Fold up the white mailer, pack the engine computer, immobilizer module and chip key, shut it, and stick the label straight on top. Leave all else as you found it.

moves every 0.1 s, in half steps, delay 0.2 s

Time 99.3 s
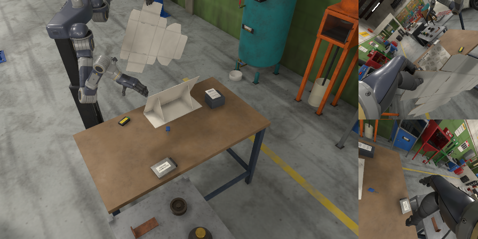C544 R427723535511599499599489491096t515481620i521610622m504612622r487613618l472610598e350737553 L428689763507598479467522592000t515461624i521449626m504450623r488453622l473452608e346676786

B437513515
B437513515
B439512514
B443512513
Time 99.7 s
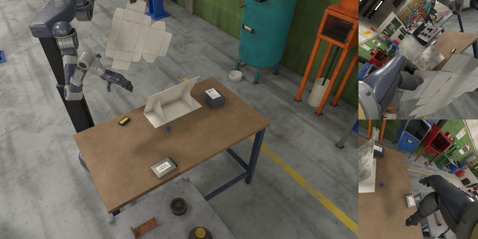C544 R405723545512599500599488496096t515481620i521610622m504612622r487613618l472610598e328737559 L396689773509597479463522590000t515461624i521449626m504450623r488453622l473452608e314676792

B449511512
B458509510
B468506508
B478504505
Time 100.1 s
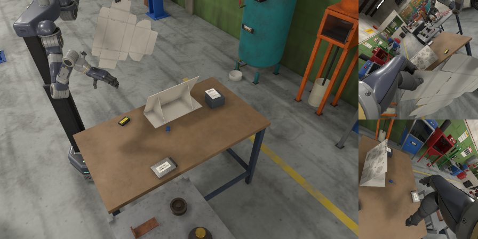C544 R385723553512599500599488500096t515481620i521610622m504612622r487613618l472610598e309737564 L367688781510597480459522588000t515461624i521449626m504450623r488453622l473452608e287676796

B490502503
B496498502
B493492505
B485486509
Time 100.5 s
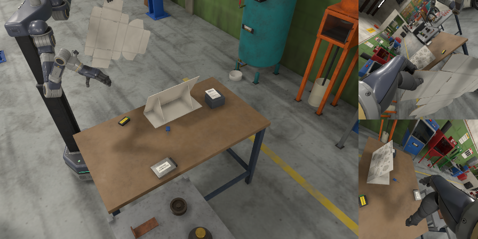C544 R378722556512599500599488501096t515481620i521610622m504612622r487613618l472610598e304737564 L357688783510597480458523588000t515461624i521449626m504450624r488453622l473452608e279676797

B479479514
B472472517
B467467521
B462462523
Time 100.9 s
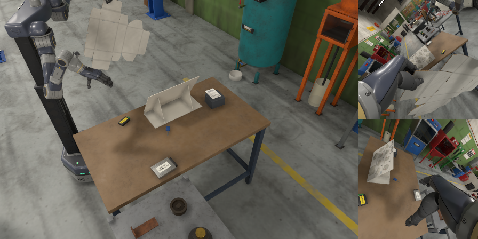C544 R378723552511599500599489504096t515481620i521610622m504612622r487613618l472610598e300737556 L349689779510597480455522586000t515461624i521449626m504450623r488453622l473452608e266676787

B459458526
B456455528
B454453530
B453451531
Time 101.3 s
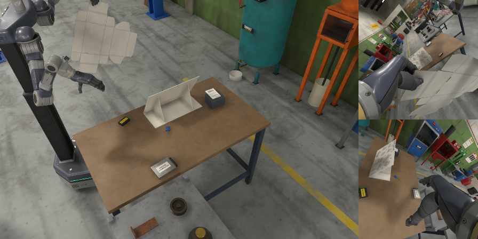C544 R370723541512599501599488511096t515481620i521610622m504612622r487613618l472610598e293737539 L324689764512597481449522583000t515461624i521449626m504450623r488453622l473452608e242676767

B452451531
B452451531
B453453530
B456455528
